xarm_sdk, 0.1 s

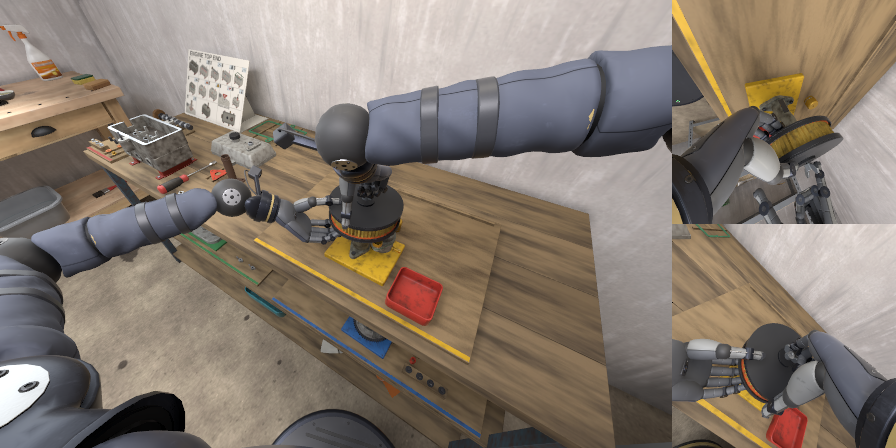R 502 68 208, 0 0 -100, 99 -16 1, 67, tips 15 -9 124, 11 103 124, 6 44 75, -10 40 67, -22 39 60. L 521 109 163, 33 -93 17, -6 16 99, 42, tips 15 -19 124, 21 -76 125, 4 -76 125, -13 -76 122, -27 -73 109. Base. Camera 128 18 539, 67 17 -72, 24 -97 0
right.set_servo_cartesian([502.2, 68.4, 207.5, 179.7, 0.2, 80.5])
right.set_gripper_position(593)
right.move_thumb(15.2, -8.5, 124.1)
right.move_index(11.5, 103.2, 124.0)
right.move_middle(6.1, 43.7, 74.7)
right.move_ring(-9.8, 40.2, 66.6)
right.move_little(-21.5, 39.1, 60.1)
left.set_servo_cartesian([520.9, 108.9, 162.7, 80.2, -0.3, 19.8])
left.set_gripper_position(368)
left.move_thumb(14.8, -19.3, 124.2)
left.move_index(20.8, -75.8, 125.3)
left.move_middle(4.2, -75.9, 125.2)
left.move_ring(-13.0, -75.5, 121.8)
left.move_little(-27.4, -73.1, 108.8)
base.move(0.0, 0.0, 0.0)

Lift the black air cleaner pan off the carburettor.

right.set_servo_cartesian([486.8, 77.2, 206.4, 179.9, 0.1, 81.2])
right.set_gripper_position(597)
right.move_thumb(15.2, -9.0, 124.3)
right.move_index(16.3, 104.5, 124.3)
right.move_middle(6.1, 43.7, 74.9)
right.move_ring(-9.8, 41.0, 66.0)
right.move_little(-21.2, 39.8, 59.6)
left.set_servo_cartesian([521.3, 109.2, 163.1, 79.9, -0.2, 19.7])
left.set_gripper_position(240)
left.move_thumb(15.3, -40.3, 119.2)
left.move_index(20.6, -63.1, 122.9)
left.move_middle(4.2, -68.4, 123.4)
left.move_ring(-12.0, -71.5, 120.8)
left.move_little(-27.0, -72.4, 108.6)
